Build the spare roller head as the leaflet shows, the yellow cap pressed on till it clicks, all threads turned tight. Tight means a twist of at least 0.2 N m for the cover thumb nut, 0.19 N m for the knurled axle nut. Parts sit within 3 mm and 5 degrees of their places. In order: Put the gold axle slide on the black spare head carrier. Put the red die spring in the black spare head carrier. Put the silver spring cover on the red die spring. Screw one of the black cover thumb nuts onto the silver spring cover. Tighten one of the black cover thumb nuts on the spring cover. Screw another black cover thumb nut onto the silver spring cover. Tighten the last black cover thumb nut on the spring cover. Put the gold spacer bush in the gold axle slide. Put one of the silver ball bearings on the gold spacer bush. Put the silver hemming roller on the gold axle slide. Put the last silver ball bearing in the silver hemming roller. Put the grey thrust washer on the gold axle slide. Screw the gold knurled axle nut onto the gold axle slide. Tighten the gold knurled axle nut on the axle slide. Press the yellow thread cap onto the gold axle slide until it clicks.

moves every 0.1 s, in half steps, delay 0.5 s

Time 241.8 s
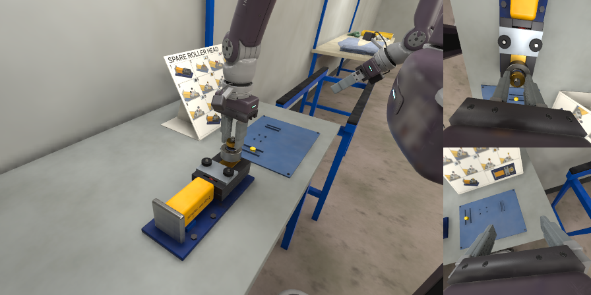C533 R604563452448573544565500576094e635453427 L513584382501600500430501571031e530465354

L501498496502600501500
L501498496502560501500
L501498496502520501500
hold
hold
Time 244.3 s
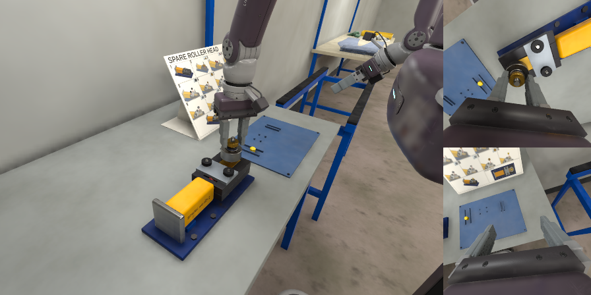C533 R604563453448573544565500576094e635453427 L513584382500600500409500459037e530465354

L501500498500392500500
L501498498500392500500
L501498496500394500500
L501498496502394501500
L501498498502392501500
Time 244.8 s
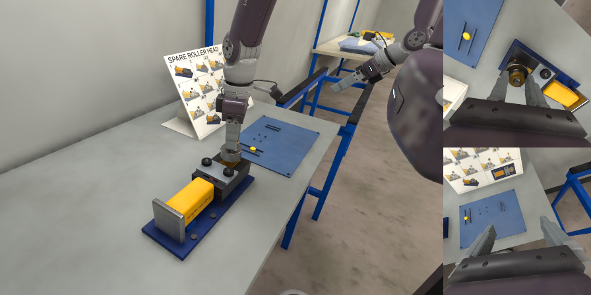C533 R604563453448573544565500576094e635453427 L513584382500600500489500401037e530465354

L501498498501392498500
L501498498501394498500
L499498496500400500500
L499498496500438500500
hold
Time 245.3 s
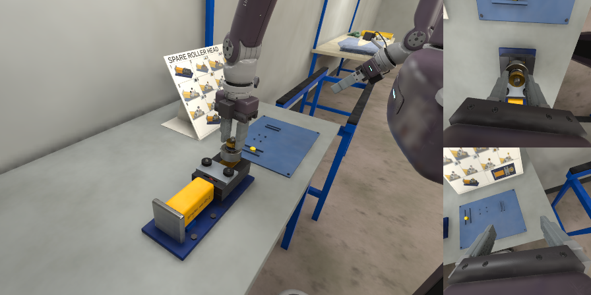C533 R604563453448573544565500576094e635453427 L513584382500600500580500441037e530465354

hold
hold
L501500498499534502463
L501500498499568502500
L501498498500588500500
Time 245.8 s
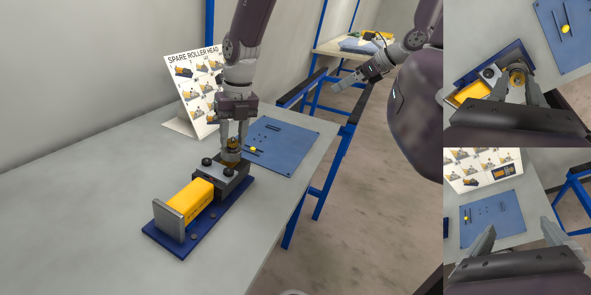C533 R604563453448573544565500576094e635453427 L513584382501600500597499526037e530465354

L501498498500602500500
L501498498500606500500
L501498496500606500500
L501498496500606500500
L501498496500606500500
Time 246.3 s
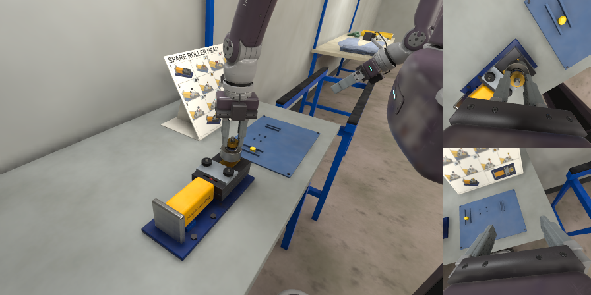C533 R604563452448573544565500576094e635453427 L513584382500600500600500501030e530465354

L501498496500608500500
L501498496500608500500
L501498496500606500500
L501498496500606500500
L501498496500606500500
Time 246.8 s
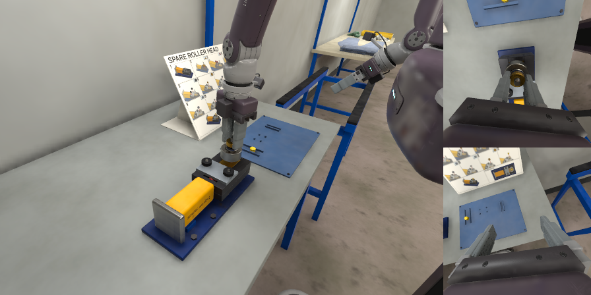C533 R604564453448573544565500576094e635453427 L513584382500600500554500416030e530465354

L501498496499606502500
L501498496501608503500
L501498496500606500500
L501498496500596500500
L501500498500582500500
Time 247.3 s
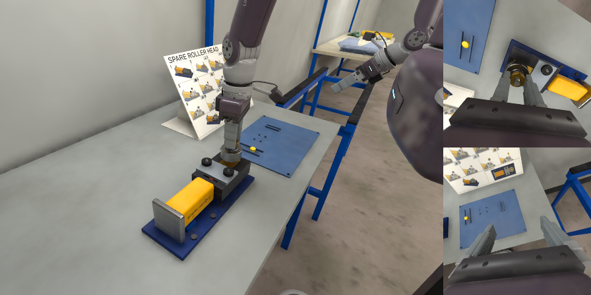C533 R604563453448573544565500576094e635453427 L513584382500600500455500411030e530466354

L501500498500554500500
L501498498502530501500
L501498498502522501500
L501498498500520500500
L501498498500520500500
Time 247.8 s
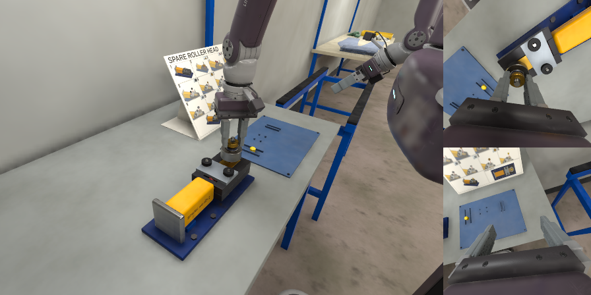C533 R604563452448573544565500576094e635453427 L513585382500600500400500496031e530466354

L501498496500518500500
hold
L501498498500504500500
hold
hold
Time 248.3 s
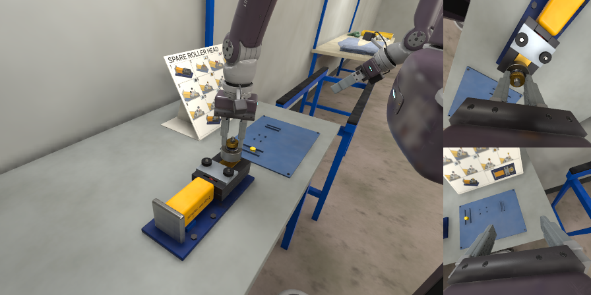C533 R604563453448573544565500576094e635453427 L513585382500600500402500520031e530466354

L501498498500502500510
L501498498500502500507
hold
hold
L499490496502498501500
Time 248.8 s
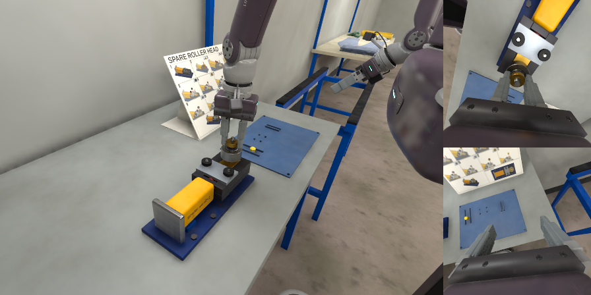C533 R604563452448573544565500576094e635453427 L513585382500600500404500528031e530466354

L501476496502492501500
L504464501500480500500
L506460506500466500500
L513468517500452500500
L523482532501438498500
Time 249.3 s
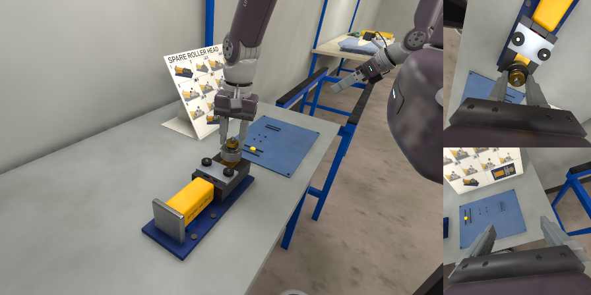C533 R604564453448573544565500576094e635453427 L513584382500600500404500528038e530466354

L526496541501428498500
L527510544501420498500
L526520541500416500500
L524522539500414500500
L524524534503414499500
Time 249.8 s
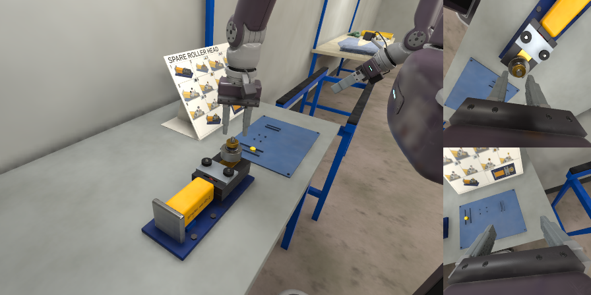C533 R604563452448573544565500576094e635453427 L515576385500600500400500503038e533459353

L522526533503414499500
L521528531500416494500
L521528531499418485500
L519526530499422474500
L518526528503426463500
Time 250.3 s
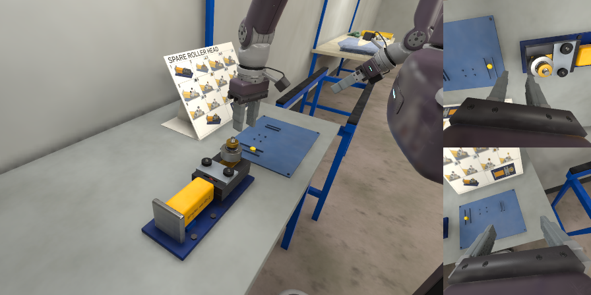C533 R604563453448573544565500576094e635453427 L522580397500600499427499432038e538466359

L518528526510428455500
L516530527517430453500
L517530530523430455500
L520534533528428459500
L517536530528434470500
